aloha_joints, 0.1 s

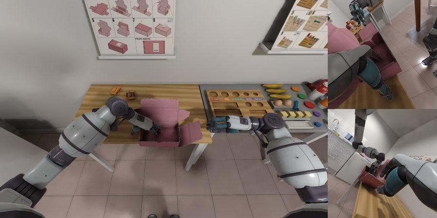R joints 5 40 1 102 122 -76 -91, 474 -253 116, 16 70 -69, 1 70 71, 34, tips 21 31 154, 30 85 155, 6 85 155. L joints 30 37 -35 111 68 -78 -50, 492 109 25, 0 4 -100, 2 100 4, 119, tips 21 14 152, 30 -129 154, 6 -131 154. Torso joints 546. Base. Head 0 52. Camera 131 0 718, 62 0 -79, 0 -100 0
[0.517, 0.653, -0.615, 1.939, 1.179, -1.368, -0.873, 1.00, 0.021, 0.014, 0.152, 0.030, -0.129, 0.154, 0.006, -0.131, 0.154, 0.094, 0.699, 0.023, 1.776, 2.128, -1.327, -1.587, 0.28, 0.021, 0.031, 0.154, 0.030, 0.085, 0.155, 0.006, 0.085, 0.155, 0.546, 0.000, 0.000, 0.000, 0.000, 0.907]

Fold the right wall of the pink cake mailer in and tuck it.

[0.532, 0.647, -0.637, 1.930, 1.148, -1.392, -0.855, 1.00, 0.021, 0.014, 0.151, 0.030, -0.129, 0.154, 0.006, -0.129, 0.156, 0.095, 0.666, 0.000, 1.717, 2.097, -1.339, -1.648, 0.38, 0.021, 0.026, 0.153, 0.030, 0.090, 0.154, 0.006, 0.091, 0.155, 0.545, 0.000, 0.000, 0.000, -0.002, 0.908]
